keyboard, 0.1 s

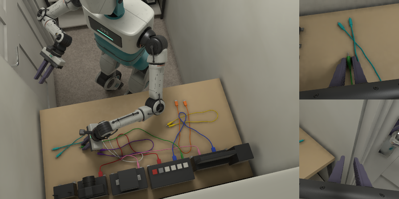R -523 1306 628, -57 50 -65, -76 0 65, 28. L -272 1418 295, -50 86 -13, -26 0 97, 19. Base. Camera 2255, 5 93 37, 100 -5 0

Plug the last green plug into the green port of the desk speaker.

L> x19
